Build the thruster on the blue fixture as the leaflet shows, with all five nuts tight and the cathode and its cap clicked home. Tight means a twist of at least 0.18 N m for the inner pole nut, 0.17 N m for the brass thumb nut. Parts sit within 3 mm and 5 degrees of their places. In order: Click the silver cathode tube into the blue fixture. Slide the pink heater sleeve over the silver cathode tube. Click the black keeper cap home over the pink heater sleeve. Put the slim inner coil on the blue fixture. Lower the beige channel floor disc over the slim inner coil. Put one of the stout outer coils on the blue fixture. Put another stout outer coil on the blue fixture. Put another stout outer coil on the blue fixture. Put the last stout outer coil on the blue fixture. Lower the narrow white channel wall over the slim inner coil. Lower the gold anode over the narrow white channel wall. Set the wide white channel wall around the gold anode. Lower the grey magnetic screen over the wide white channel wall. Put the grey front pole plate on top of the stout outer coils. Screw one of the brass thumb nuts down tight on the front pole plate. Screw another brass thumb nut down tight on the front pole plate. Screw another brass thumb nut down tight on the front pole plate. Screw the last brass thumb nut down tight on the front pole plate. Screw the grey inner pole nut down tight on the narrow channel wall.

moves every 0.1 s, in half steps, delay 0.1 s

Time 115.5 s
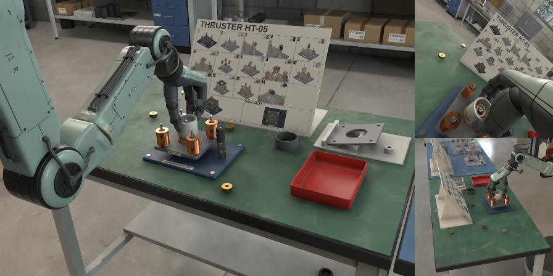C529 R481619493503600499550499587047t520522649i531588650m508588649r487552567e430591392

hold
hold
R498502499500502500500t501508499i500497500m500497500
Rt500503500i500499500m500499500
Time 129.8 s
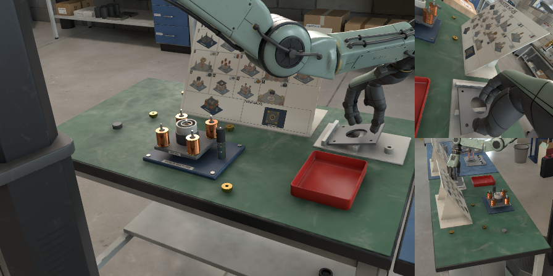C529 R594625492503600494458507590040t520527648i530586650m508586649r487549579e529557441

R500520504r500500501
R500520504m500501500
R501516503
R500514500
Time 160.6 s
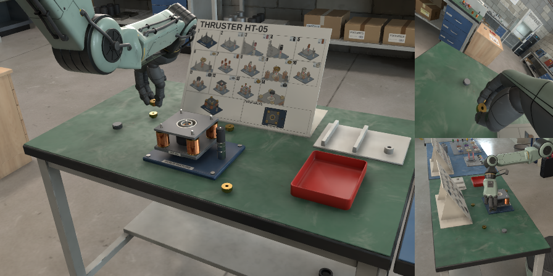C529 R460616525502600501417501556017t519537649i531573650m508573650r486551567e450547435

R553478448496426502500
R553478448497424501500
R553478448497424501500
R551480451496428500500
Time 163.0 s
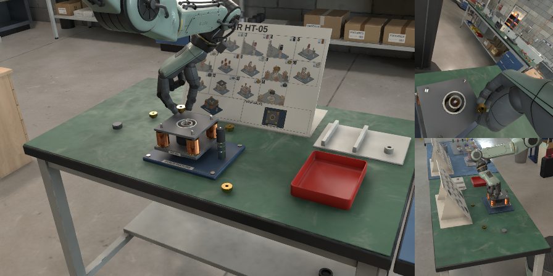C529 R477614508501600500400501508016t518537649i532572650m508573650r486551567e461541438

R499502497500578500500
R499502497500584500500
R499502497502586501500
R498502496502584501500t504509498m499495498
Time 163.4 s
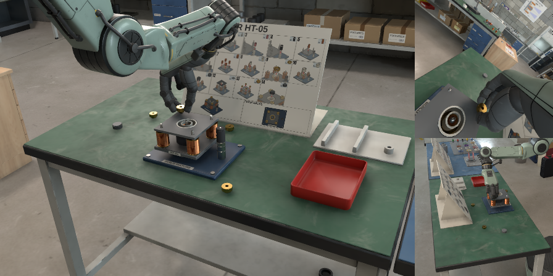C529 R477614508500600499423501564016t518537648i531573649m508573650r486551567e452553421

R497502498503580499500
R497502498501576498500
R498500496500572500500
R497500498502568501500
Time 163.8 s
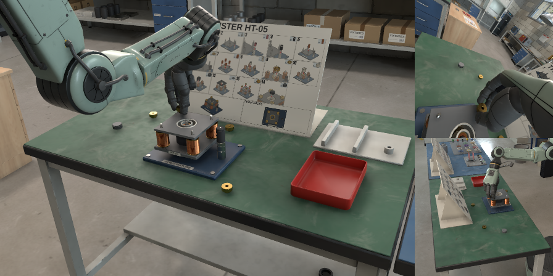C529 R477615508500600499472501596016t519538648i531573650m507573649r486551567e441560408

R497500498503564499500
R497500498501560498500
R497500498501556498500
R497500498501556498500
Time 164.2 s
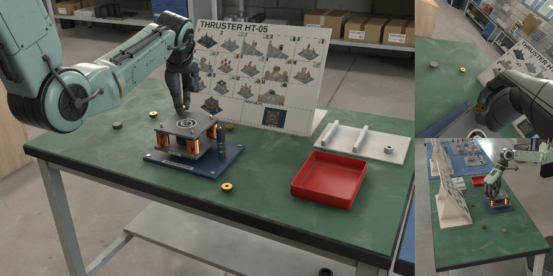C529 R477615508500600500520500598016t520538648i532574650m507573650r486551567e434563401

R498500499500556500500
R498500499500556500500
R497500498500554500500
R497500498498556499500t501508498i499494499
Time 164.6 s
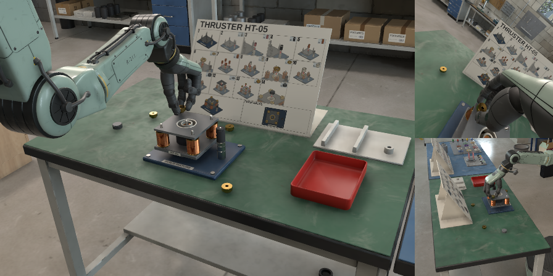C529 R476615508499600500558500581016t520538648i532574650m507573650r486551567e432563400

R498500499498558499500
R498500499500560500500
R497500498500566500500
R498502499498570499500
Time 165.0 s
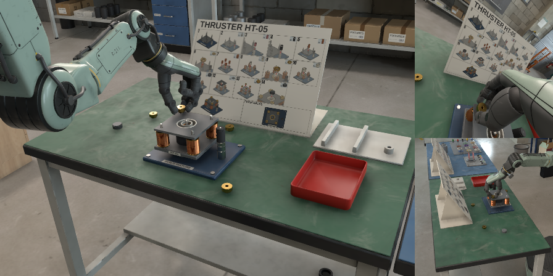C529 R476615508499600501588500548016t520538648i532574650m507573650r486551567e431562407

R498502499498574499500
R498500499498576499500
R497500501497580501500
R498502499497584501500
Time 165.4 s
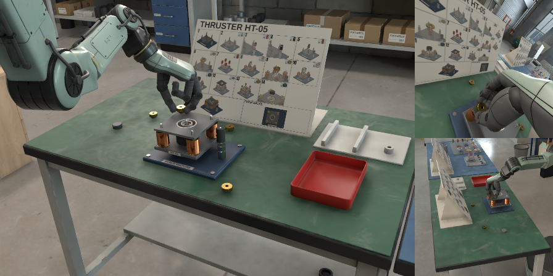C529 R476615508500600501600500493016t520538648i532574650m507573649r486551567e431557423

R498500499497582501500
R498500499499580502500
R498500499499578502500
R498500499499576502500
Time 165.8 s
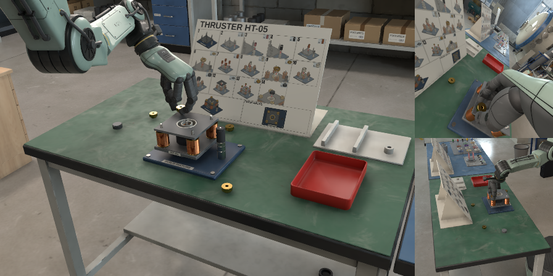C529 R476615508501600501576500435016t520538648i532574650m507572649r486551567e435546442

R500500500499570502500
R500500500499562502500t500509498i498494498m500497499
R501500498498558503500
R499500497498546503500
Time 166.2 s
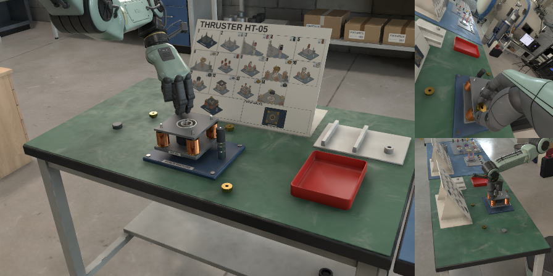C529 R476615508501600500534500406016t520537648i532573650m507572649r486551567e443531457

R498500499499524502500
hold
hold
hold
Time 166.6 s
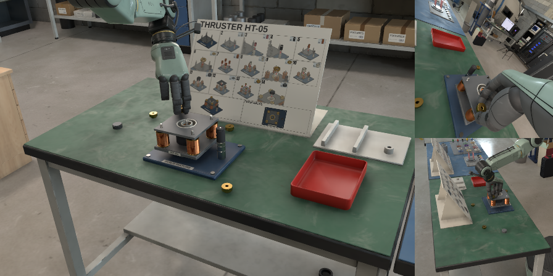C529 R476614508500600500518500402016t520537649i531573650m507571649r486551567e445527460

R500500500t500506498i499497499m500499499
Rt500501500i500499500m500499500
R500500500500496500500t500499500i500501500m500501500
R500500500500492500500
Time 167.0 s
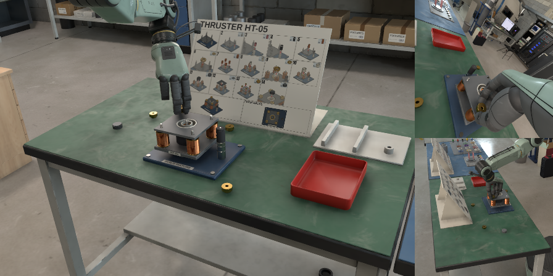C529 R476614508500600500519500402017t520536649i532574650m507572649r486551567e445527460

R499500502500474500500t500499500i500501500m500501500
R499500502501454498500t500499500i500501500m500502500
R499500502501444498500t500496500i500504500m500505500
R498500499501436498500i499506499m500508500r500498505
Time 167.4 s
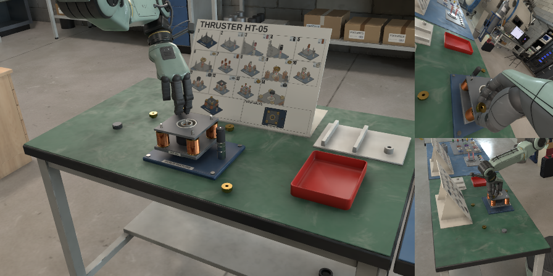C529 R476615508500600500542500409021t520535649i532576650m507574650r486551567e440537452

R498500499500428500500r500497507
R501502498500424500500i499502500m501503500r500498509
R500500500501420498500r500499507
R499500497501418498500r500500505
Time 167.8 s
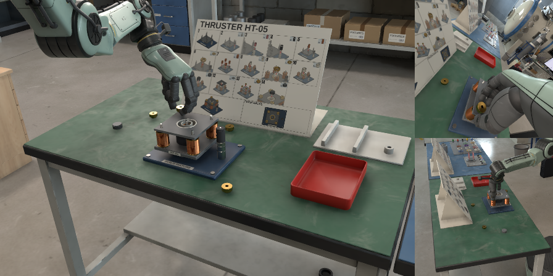C529 R476615508499600499583500445030t520532649i531581650m508581650r487549575e433550435

R499500497503416499500r500500503
R499500497503416499500
R501498498504420498500
R500500500503424499500
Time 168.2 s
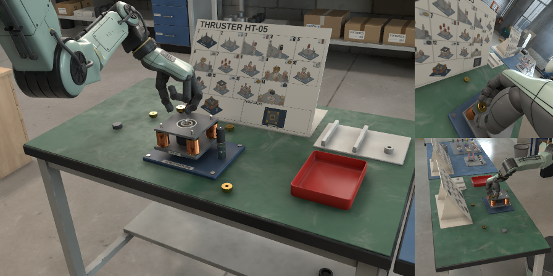C529 R475615508499600499600501504030t520532649i530581650m508580649r487549579e431559416

R501500498501428498500
R501498498503432499500
R501498498503436499500
R503498499503440499500
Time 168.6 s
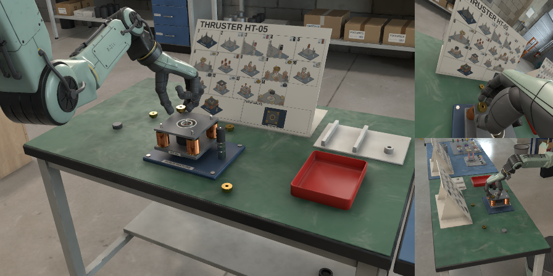C529 R475614507500600499583501555030t520531649i530581650m508580649r487549579e431562403

R503500499502442501500
R503500499502444501500
R503500499503444499500
R502498501503446499500
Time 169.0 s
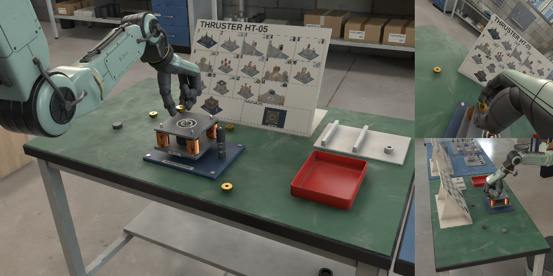C529 R476615507500600499552501586030t520531649i530581650m508580649r487549579e432563400

R503498499502446501500
R503498499500446500500
R503500499500446500500
R502502501499442502500
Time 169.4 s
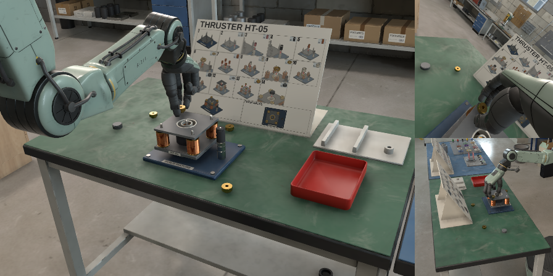C529 R476614507501600500512500599030t520531649i530581650m508580649r487549579e436562402

R502500501499438502500
R503500499499434502500
R503500499499432502500
R503500499499428502500
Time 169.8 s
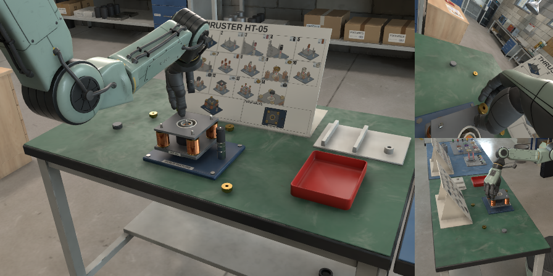C529 R476615507501600500464500593030t520531649i530581650m508580649r487549579e444559411

R502500501499422502500
R503498502499418502500
R502498501497418501500
R502500501498420499500
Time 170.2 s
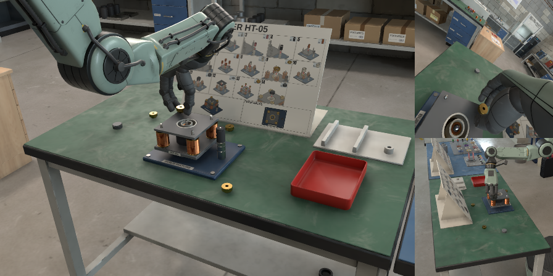C529 R477615507500600501418500557030t520531649i530581650m508580649r487549579e456550426

R502498501497438501500
R500496500497470501500
hold
hold
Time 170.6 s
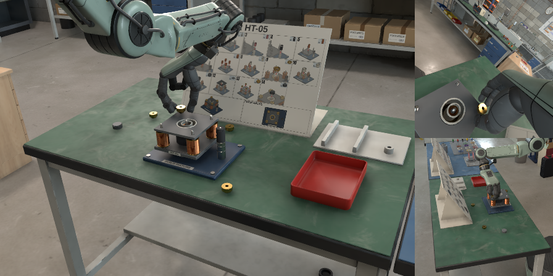C529 R477614508500600501403500523030t520531649i530581650m508580649r487549579e460543435

hold
R500502500500502500500t500504500i500497500m500497500
R500502500500508500500t500505500i500495500m500494500
R500500500500536500500t500505500i500495500m500496500
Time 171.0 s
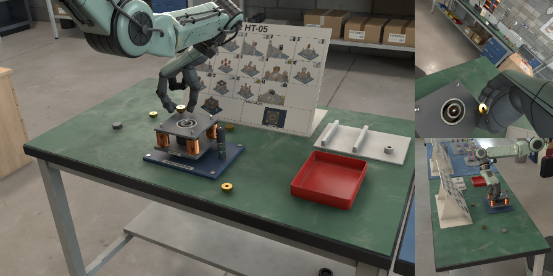C529 R477614507500600500403500525027t520533649i530579650m508579650r487549579e460544434

R500500500500566500500t500505500i500495500m500495500
R498500496500580500500t500504500i500495500m500495500
R498500496500582500500t500501500i500499500m499500500
R499500497500582500500t501507498i500498499m499496498r500500499
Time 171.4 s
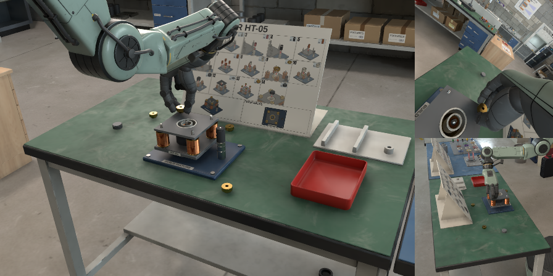C529 R476614507500600499426500568019t519537649i531573650m509576651r487549579e451555419

R498500499503578499500t502514496i499495498m499492496r500500496
R498500499503574499500t502517494i499493497m500490495
R500500500501570498500m500490496r500500496
R500500500501566498500t501516495i499493498m500489496r500500497
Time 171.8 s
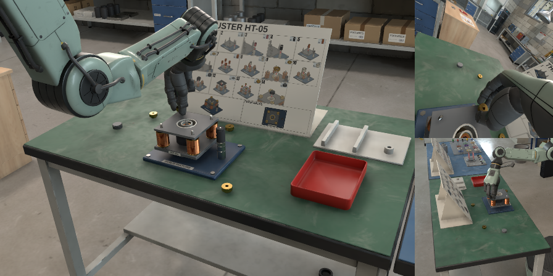C529 R476615507499600499476500597015t520540648i531573649m508576650r487549576e440561407

R498498499501562498500r500500497
R498498499501558498500r500501497
R500498500501556498500r500501497
R500498500501554498500
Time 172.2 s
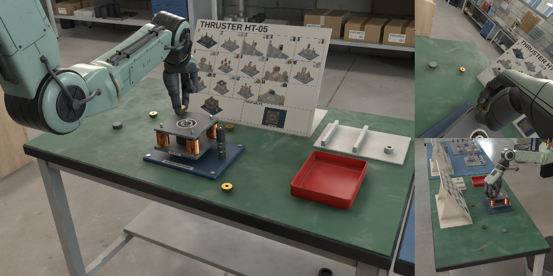C529 R476615507500600500522500598015t520540648i531573650m508576650r486549572e434563400

R499500497500554500500r500501497
R499498497500554500500
R500498500498556499500
R498500499498556499500t501514496m499488495r500501498
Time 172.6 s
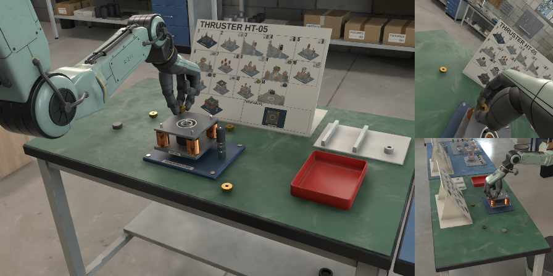C529 R476615508499600500560500580015t520540648i531573650m508576650r486550569e431563400

R499500497500558500500
R499500497498562499500
R499500497498564499500
R499500497498568499500
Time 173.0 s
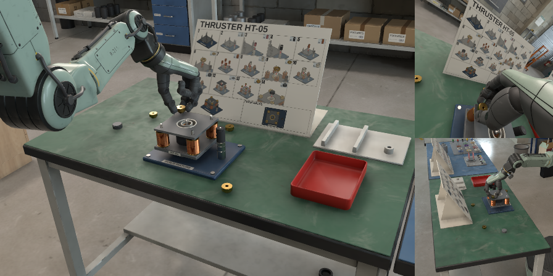C529 R476615508500600501589500545015t521540648i531573650m508576650r486551567e431562407

R499500497497572501500
R499500497497576501500
R499500497497580501500t498515495i498492497
R499500497497582501500
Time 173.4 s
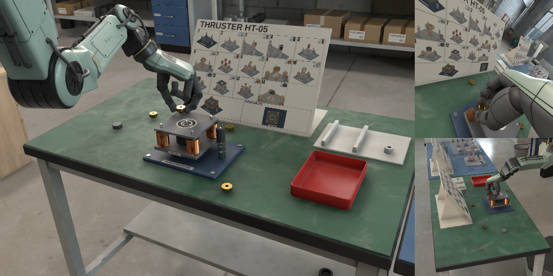C529 R476615508500600501600500491015t522540648i531573650m508575650r486551567e431556423

R499500497496584502500
R499500497496582502500
R498500496496578502500
R498500496499576502500
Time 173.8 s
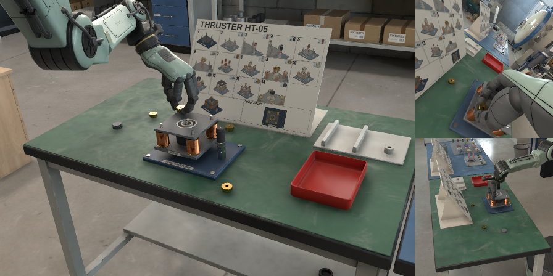C529 R476615509501600501575500434015t521540648i530573649m508575650r486551567e436544443

R498500496499570502500
R498498496498560503500
R498500496498554503500
R497500498498544503500
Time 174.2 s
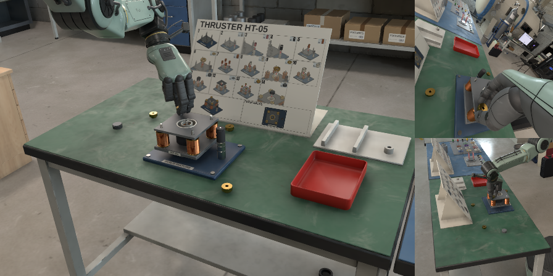C529 R477615508501600500534500406015t521539648i530572649m508575649r486551567e443530457

R497498498501524503500
R495500497501508503500
Rt497516495i499494498
hold
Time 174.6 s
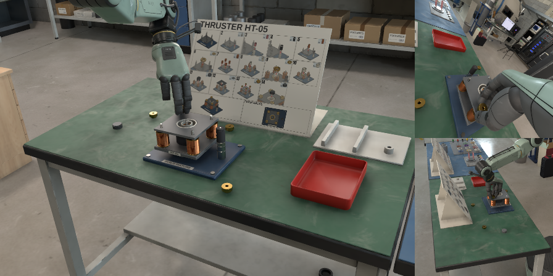C529 R477615508501600500518500402015t521539648i530572649m508574649r486551567e446526460

Rt498510497i500496499m500494498
R495500497499498502500t500502500i500499500m500499500
R495500497499496502500t500499500i500501500m500501500
hold
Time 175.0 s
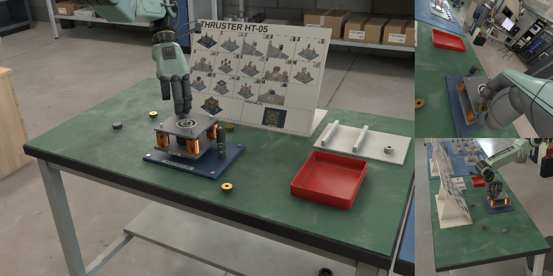C529 R477615508501600500519500402018t522537649i531573649m508575650r486551567e445526460

R496500500501488503500t499500500i499501500m500501500
R497500501502468501500t499500500i499501500m500502500
R498500499500452500500t499497500i500504500m500505500
R496500500500442500500t499496499i500504499m500504500
